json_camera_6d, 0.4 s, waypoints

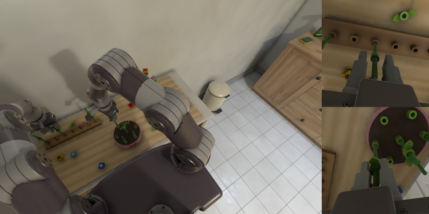R -261 58 781, 0 52 85, 87 42 -26, 18. L -595 123 811, 0 52 85, 86 -44 27, 28. Base. Camera 885, 0 -52 -85
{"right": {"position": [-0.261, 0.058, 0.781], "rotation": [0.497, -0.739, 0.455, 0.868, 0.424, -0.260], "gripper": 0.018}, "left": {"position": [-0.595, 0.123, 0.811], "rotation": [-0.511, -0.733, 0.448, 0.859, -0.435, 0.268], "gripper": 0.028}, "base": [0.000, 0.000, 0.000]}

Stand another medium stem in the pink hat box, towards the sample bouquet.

{"right": {"position": [-0.262, 0.059, 0.782], "rotation": [0.492, -0.742, 0.456, 0.870, 0.418, -0.259], "gripper": 0.028}, "left": {"position": [-0.596, 0.123, 0.812], "rotation": [-0.511, -0.733, 0.449, 0.859, -0.436, 0.267], "gripper": 0.000}, "base": [0.000, 0.000, 0.000]}
